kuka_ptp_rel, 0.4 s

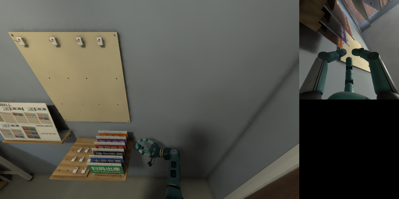R joints -72 25 60 73 -82 -110, -11 487 119, -91 22 36, 26 -38 89, 17, tips 0 -17 153, 15 8 153, -14 8 153. Torso joints 594. Base. Head 86 33. Camera 36 89 734, 6 84 -54, 100 -7 0

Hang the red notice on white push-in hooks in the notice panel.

PTP_REL {A1 -5.15, A2 1.10, A3 -7.83, A4 -4.06, A5 6.52, A6 -13.61}
GRIP(16.9)
